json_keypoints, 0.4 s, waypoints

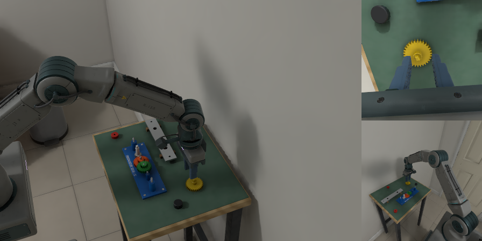R 652 -162 66, 0 0 -100, -1 100 0, 31. Base. Camera 333 -948 1014, 26 70 -66, 93 -37 -2
{"arm": {"points": [651.8, -162.7, 185.8, 651.9, -187.6, 65.8, 651.3, -137.1, 65.9]}, "base": [0.0, 0.0, 0.000]}

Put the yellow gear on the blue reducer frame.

{"arm": {"points": [662.5, -171.4, 174.0, 663.5, -197.1, 54.1, 663.1, -147.1, 53.9]}}
